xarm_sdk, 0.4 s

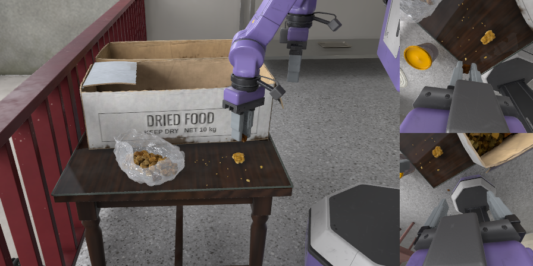R 358 29 719, 0 0 -100, 0 -100 0, 94. L 466 214 606, 3 1 -100, -58 -82 -2, 20. Camera 338 1041 1027, 24 -86 -45, -96 -27 -1
right.set_servo_cartesian([357.8, 28.7, 718.5, -180.0, 0.0, 0.0])
right.set_gripper_position(850)
left.set_servo_cartesian([465.7, 213.7, 606.3, -178.6, -0.9, -35.4])
left.set_gripper_position(180)

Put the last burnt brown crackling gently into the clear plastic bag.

right.set_servo_cartesian([357.9, 28.8, 718.6, -180.0, 0.0, 0.0])
left.set_servo_cartesian([575.4, 260.1, 606.6, -177.4, -1.8, -45.4])
left.set_gripper_position(150)
